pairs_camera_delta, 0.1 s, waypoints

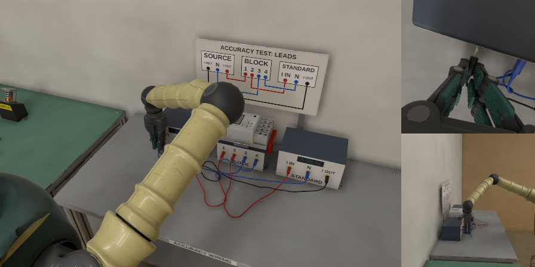R -177 43 1430, 3 79 61, 93 21 -31, 11. Base. Camera 975, -4 -79 -61

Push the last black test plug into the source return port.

position x=+4 y=-2 z=+9 rotation rx=-0.2 ry=+0.1 rz=-0.1 grip=-11 | base forward=+0 left=+0 turn_left=+0.0
